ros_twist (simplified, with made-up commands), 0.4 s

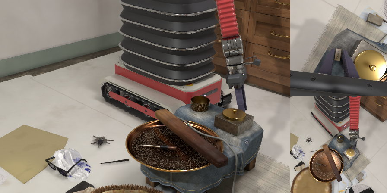R 631 -208 267, 24 10 -97, 37 -93 -1, 25. Camera 1366 -1481 981, -65 63 -42, 69 72 0

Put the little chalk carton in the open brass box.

twist: {linear: {x: 0.014, y: 0.004, z: -0.055}, angular: {x: 0.00, y: 0.01, z: 0.00}}
gripper: {position: 0.022}
